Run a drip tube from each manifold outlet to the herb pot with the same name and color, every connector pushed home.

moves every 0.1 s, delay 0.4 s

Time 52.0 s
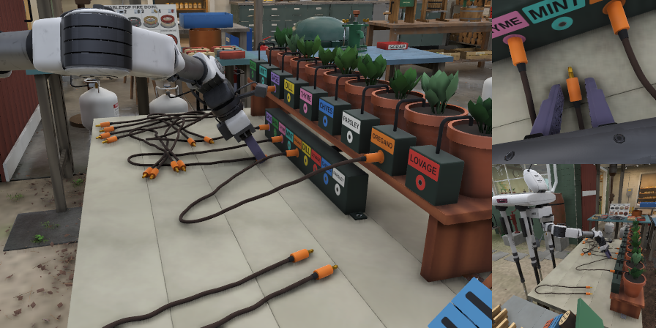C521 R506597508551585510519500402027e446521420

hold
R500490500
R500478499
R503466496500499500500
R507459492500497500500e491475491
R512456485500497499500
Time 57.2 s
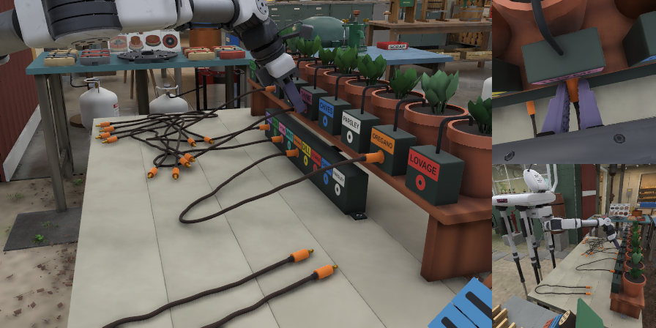C521 R527565498548587513525500403023e443509418

R481479485
R478482474500499500500
R480491461500497499500
R483498451500495499500
R487504444500495500500
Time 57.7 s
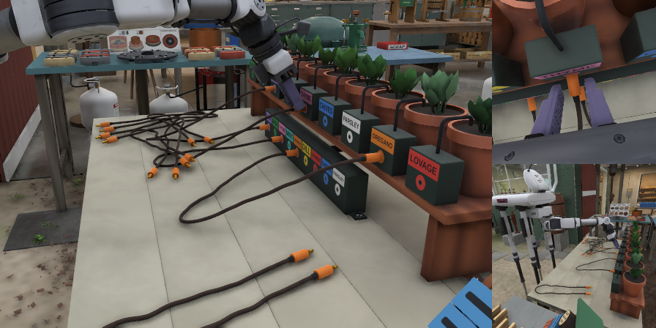C521 R524561497547587513525500403027e440506415

R489506442500495500500
R492507442500494500500
R493508442500494500500
R494509443500494500500
R495510443500493499500
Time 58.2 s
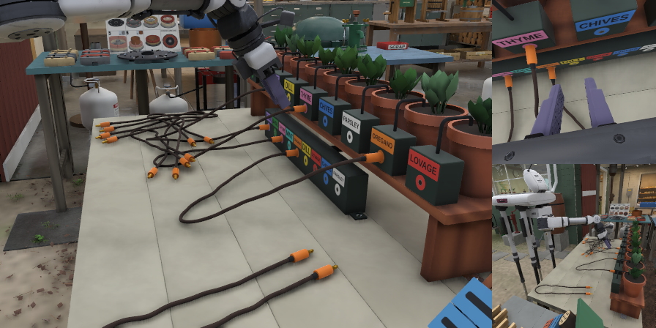C521 R515558474547587516531500405027e425506395

R496512443500493499500
R496514442500494499500
R497516443500494500500
R497518444500494500500
R498521445500494499500
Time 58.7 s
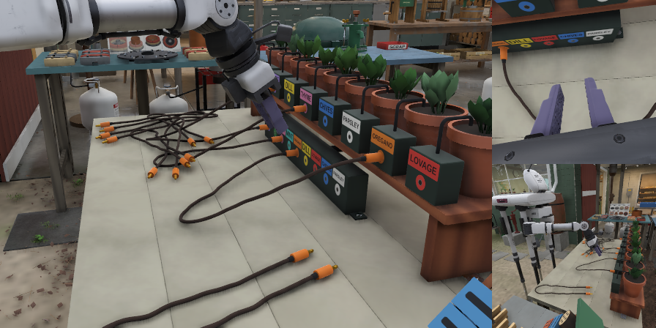C521 R512563446546586521542500409027e408515380

R498524446500494499500
R500527450500495500500
R501530455500495500500
R502528465500496499500
R503524476500497499500
